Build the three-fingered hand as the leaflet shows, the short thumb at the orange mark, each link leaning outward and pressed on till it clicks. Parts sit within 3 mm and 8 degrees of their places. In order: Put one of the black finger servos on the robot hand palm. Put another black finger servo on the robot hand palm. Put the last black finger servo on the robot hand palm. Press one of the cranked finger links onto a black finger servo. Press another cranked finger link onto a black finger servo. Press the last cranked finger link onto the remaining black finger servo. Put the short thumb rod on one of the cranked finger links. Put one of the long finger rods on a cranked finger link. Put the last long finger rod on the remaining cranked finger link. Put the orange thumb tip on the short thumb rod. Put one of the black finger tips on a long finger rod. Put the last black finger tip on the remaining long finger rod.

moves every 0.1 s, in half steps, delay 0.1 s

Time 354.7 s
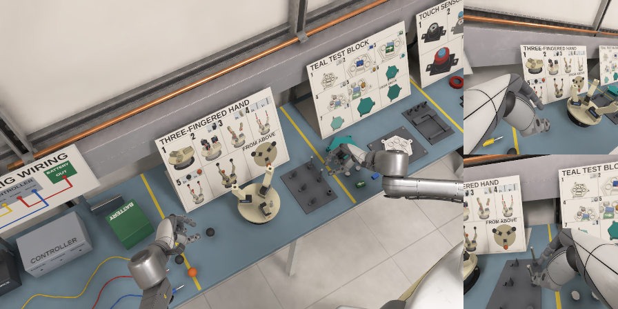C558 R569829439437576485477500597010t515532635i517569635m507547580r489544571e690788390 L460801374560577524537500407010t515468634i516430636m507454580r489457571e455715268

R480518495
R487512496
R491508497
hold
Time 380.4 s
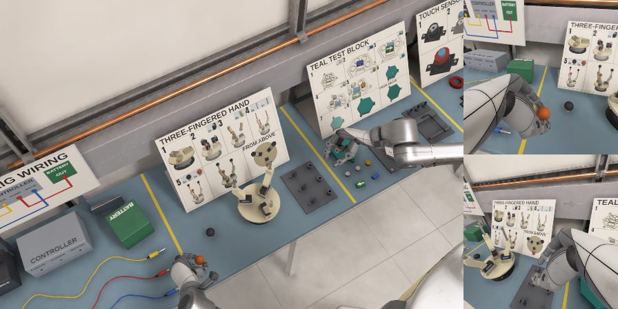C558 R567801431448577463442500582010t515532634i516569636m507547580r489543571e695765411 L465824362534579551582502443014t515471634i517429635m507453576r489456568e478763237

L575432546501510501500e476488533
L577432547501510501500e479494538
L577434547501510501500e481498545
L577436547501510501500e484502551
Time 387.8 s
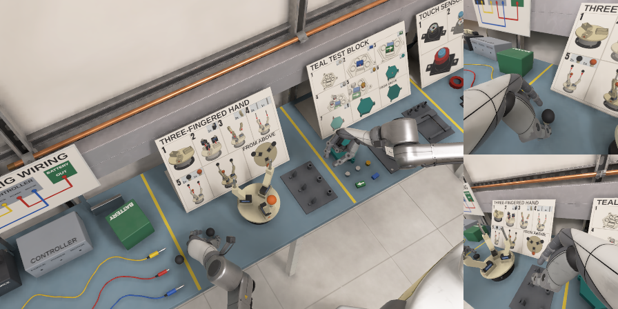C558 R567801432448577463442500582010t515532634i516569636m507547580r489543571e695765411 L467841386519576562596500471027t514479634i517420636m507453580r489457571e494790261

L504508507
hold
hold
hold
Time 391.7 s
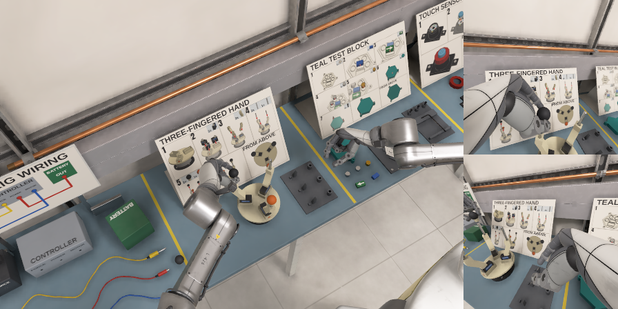C558 R567801431448577463442500582010t515532634i516569636m507547580r489543571e695765410 L489784412555576536547508412013t515471634i516430636m507453576r489456567e459737284

Lt499496499
L501498499499500501500t499496499
L500500500491500497500t499496499
L500500500486500495500t499496499
L500504500489500494500t499496499
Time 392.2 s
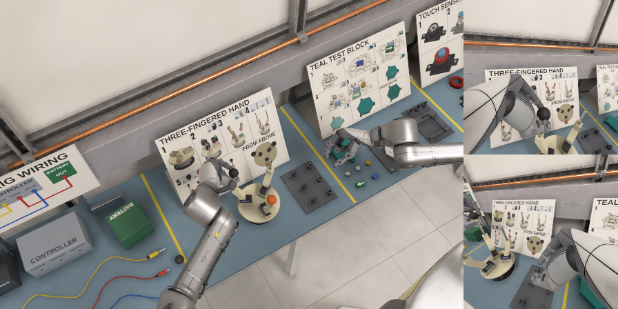C558 R567801431448577463442500582010t515532634i516569636m507547580r489543571e695765410 L489785412556576533548504412013t515471634i516430636m507453576r489456567e459736285

L501506499t499496499
L503508497t499496499
L500504497t499496499
L500504497t499496499
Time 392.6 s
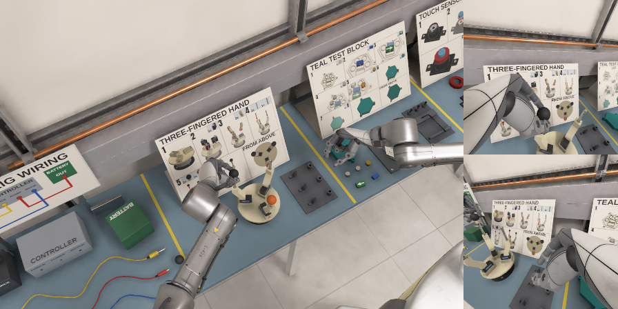C558 R567801431448577463442500582010t515532634i516569636m507547580r489543571e695765410 L489786412557576531547500412013t515471634i516430636m507453576r489456567e458733287

L501504499t499496499
L501504499t499496499
L501504499t499496499
L503504497t499496499
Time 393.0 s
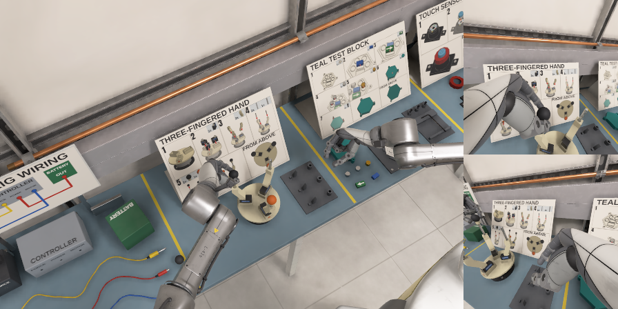C558 R567801431448577463442500582010t515532634i516569636m507547580r489543571e695765410 L489788412557576531548500412013t515471634i516430636m507453576r489456567e458734287

L503506497t499496499
L501506499t499496499
L500506497t499496499
Lt499496499
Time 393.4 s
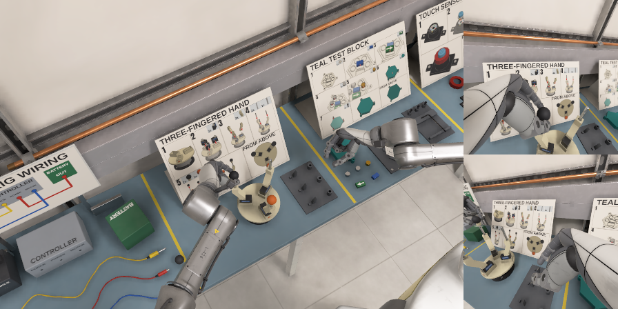C558 R567801431448577463442500582010t515532634i516569636m507547580r489543571e695765410 L489789412557576531548500412014t515471634i516429636m507453576r489456567e459735287

Lt499496499
Lt499496499
Lt499496499
Lt499497500
L501500499t500499500i500501500
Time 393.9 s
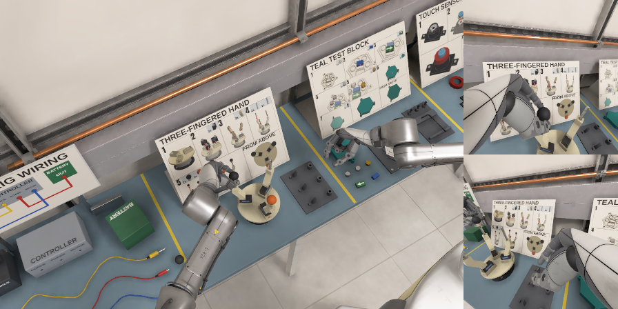C558 R567801431448577463442500582010t515532634i516569636m507547580r489543571e695765410 L489789412557576531548500412014t515472634i516429636m507453576r489456567e459735287

Lt500500499i500499500
Lt500500499
L503498497t500501500i500499500e499492507
L503496497i500499500
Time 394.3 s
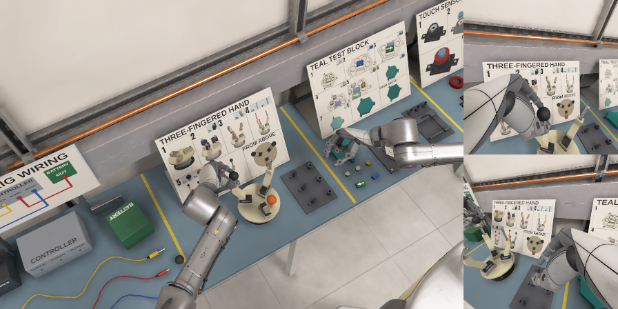C558 R567801431448577463442500582010t515532634i516569636m507547580r489543571e695765410 L489790412557576531548500412016t515473634i516428636m507453576r489456567e459735287

L500494497t500503500i500497500
L496492496t499506500i500492500m500500501r500500501
L489486492t499506500i500492500m500500502r500501502
L479474485r500501503
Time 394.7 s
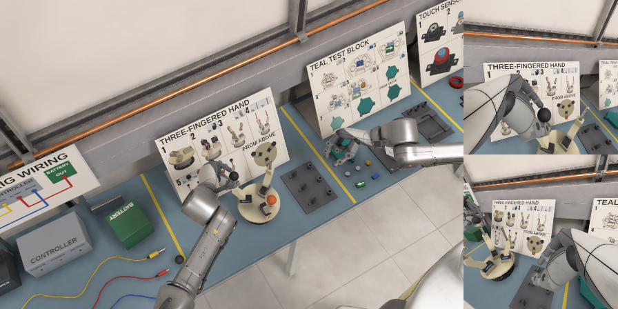C558 R567801431448577463442500582010t515532634i516569636m507547580r489543571e695765410 L488789412557576531548500412023t514477634i516423636m507453577r489456568e458734287

L467466476500498500500t500501500m500500503
L453472460500490500500r500500502
L446490441500480500500
L444518426500470500500
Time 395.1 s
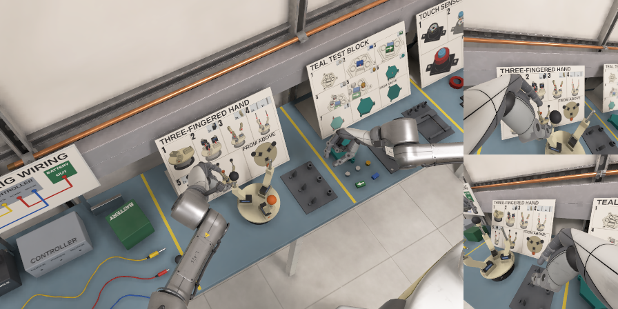C558 R567801432448577463442500582010t515532634i516569636m507547580r489543571e695765410 L480784406555577533552500414027t514479634i516419636m507453580r489457571e457728282

L447540420500464500500
L452554420500464500500
L454558421500464500500
L457562424500464500500
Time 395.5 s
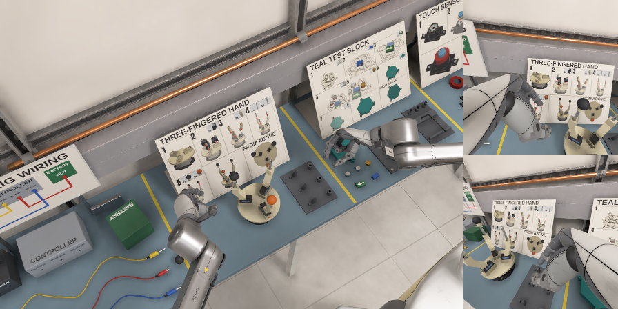C558 R567801431448577463442500582010t515532634i516569636m507547580r489543571e695765410 L469791391545577545571500429027t514479634i516419636m507453580r489456571e459738264

L458564426500462500500e537566433
L458566426500462500500e542566437
L458568426501462501500e546566441
L460570427501462501500
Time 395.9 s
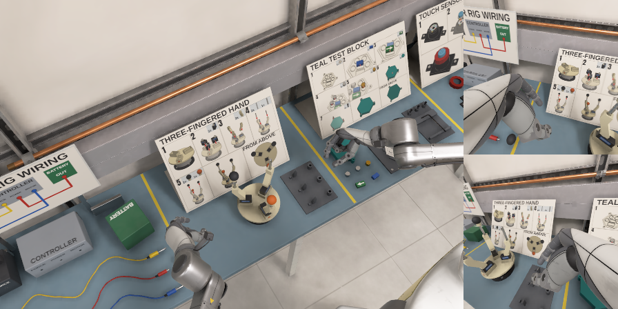C558 R567801431448577463442500582010t515532634i516569636m507547580r489543571e695765411 L459804376532577555586500450027t514479634i516419636m507453580r489456571e466750249

L461572431500462500500
L461574434501462499500
L463574438500462500500
L465572444500466500500
